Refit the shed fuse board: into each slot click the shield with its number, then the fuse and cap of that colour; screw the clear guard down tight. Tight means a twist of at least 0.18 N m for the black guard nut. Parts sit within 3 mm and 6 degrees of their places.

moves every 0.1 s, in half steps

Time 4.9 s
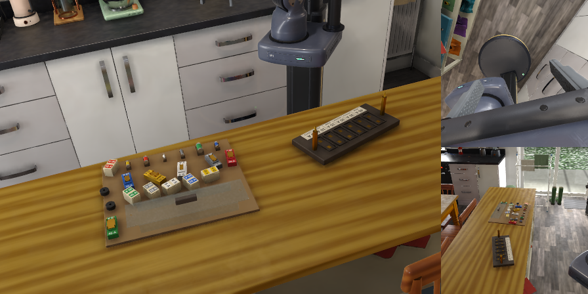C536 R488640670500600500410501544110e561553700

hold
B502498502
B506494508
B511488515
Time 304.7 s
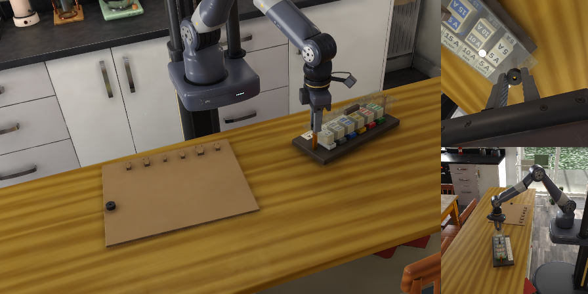C536 R552681518500600500499500400023e509578574

R495498504500586500500
R495498504500564500500
R495498504500534500500
R495498504500512500500
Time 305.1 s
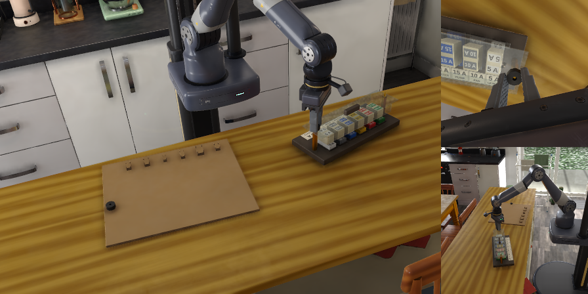C536 R552681518500600500453500412023e509578574

hold
hold
R495498504500536500500
R495498504500572500500
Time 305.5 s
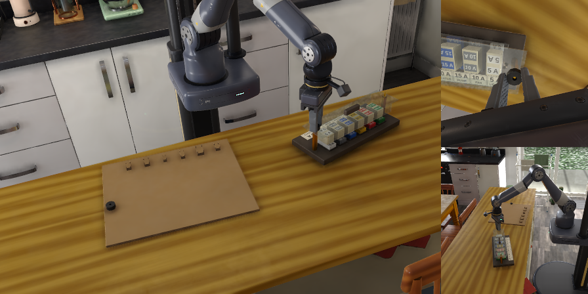C536 R552681518500600500442500418023e509578574

R495498504500592500500
R495498504500600500500
R495498504500596500500
R495498504498584499500
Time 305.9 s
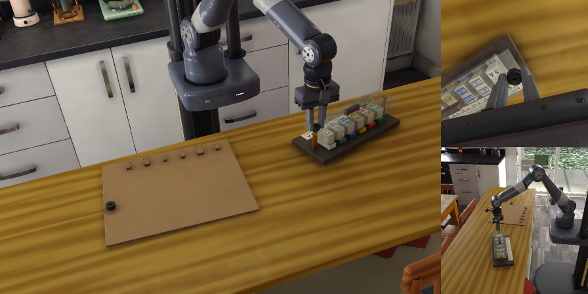C536 R552681518500600500403500475023e509578574

R495498504498552499500
hold
hold
hold
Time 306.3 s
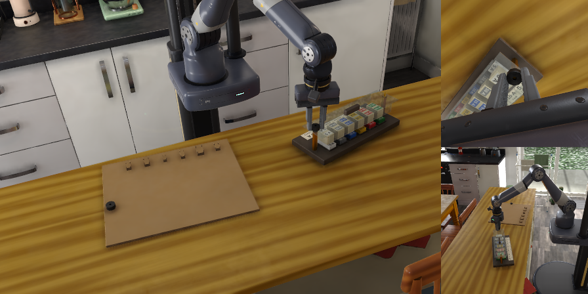C536 R552681518500600500400500498023e509578575

R497498505501536498500
R497498505501574498500
R497498505501594498500
R497498505501600498500
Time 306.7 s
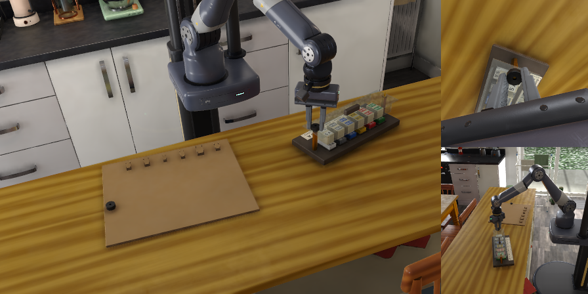C536 R552681518499600500409500542023e509578574

R497498505499598497500
R497498505499584497500
R498498503500550500500
R498498503500518500500
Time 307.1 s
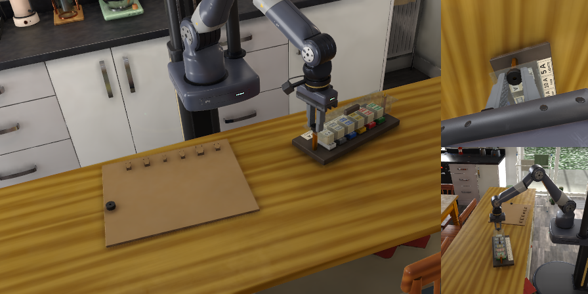C536 R552681518500600500447500585023e509578574

hold
hold
R498498503500546500500
R498498503498584499500
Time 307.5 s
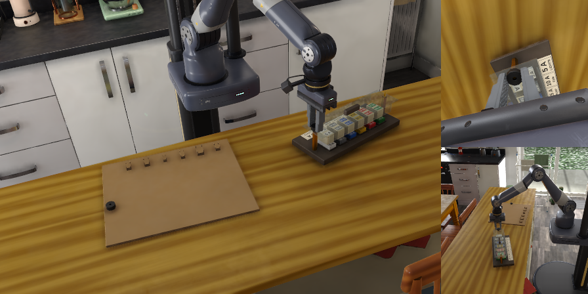C536 R552681518500600500460500592023e509578574

R498498503498562499500
hold
hold
hold
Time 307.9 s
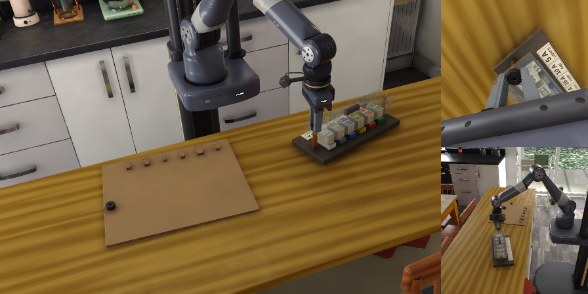C536 R552681518500600500484500599023e509578574

R498498503500504500510
R498498503500504500509
hold
hold
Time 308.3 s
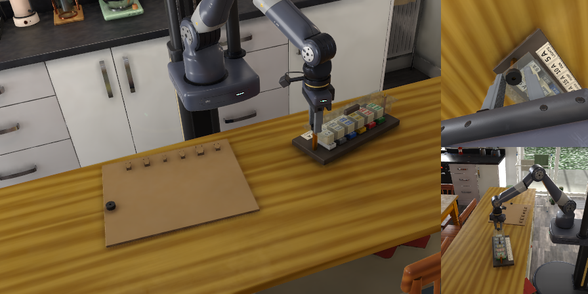C536 R552681518500600500486500599032e509578575

R496490499
R493474500
R477466495
R449472486500498500500
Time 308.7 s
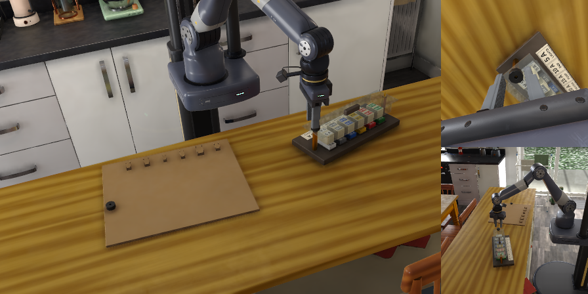C536 R549676517500600500486500599032e507576576

R422482477
R403490472499496502500
R395498470499494504500
R395502470499492504500
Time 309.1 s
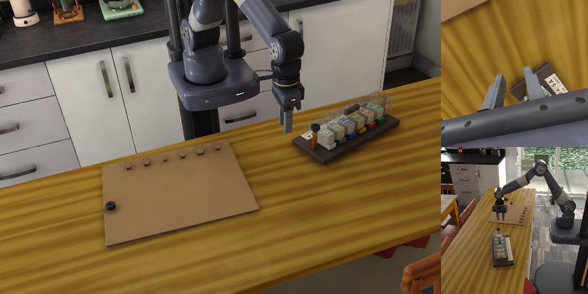C536 R528675510498600500482500598032e498572575

R394506469498490506503
R395508470498490506500
R395508470499488509500
R394508469499486509500
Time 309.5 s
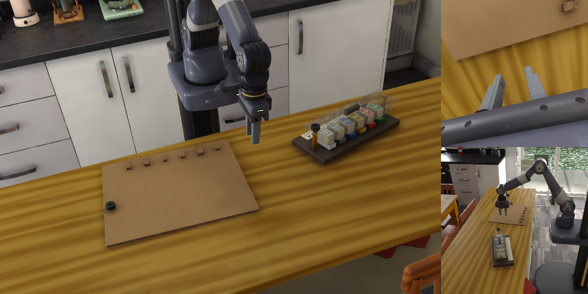C536 R505677503493600498474500596035e489572572

R394508469497486508500
R395508470496488509500
R395508470496486509500
R397508468497486508500
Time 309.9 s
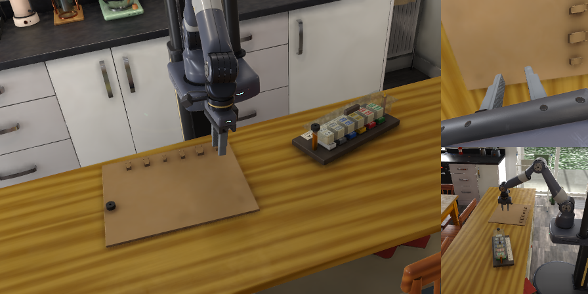C536 R482679496488599495463500593035e480573568

R395508470497486508500
R397508471496486509500
R397508468495486508500
R397508468496488507500
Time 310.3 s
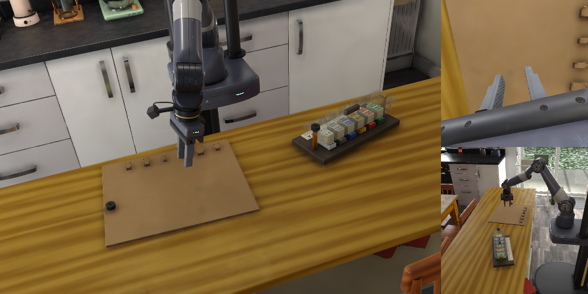C536 R459681489483598491454500589035e471576564

R395508470496488507500
R397508471496490507500
R398510469497492505500
R398512469497492505500
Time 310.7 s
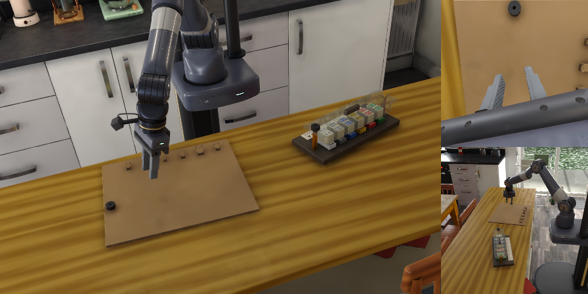C536 R436684482480597487447500585035e461581560

R400516470498494503500
R403518472498496503500
R411522475
R427524481
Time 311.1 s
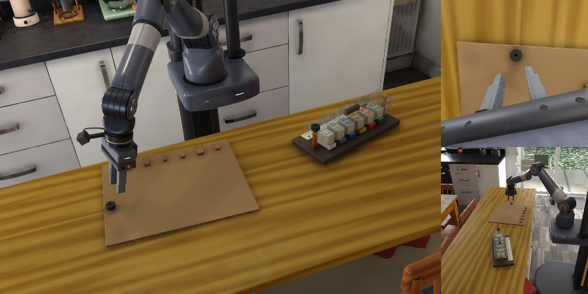C536 R416688475479597486445500584035e451589554

R449526486
R474526492
R491518499
R499506502
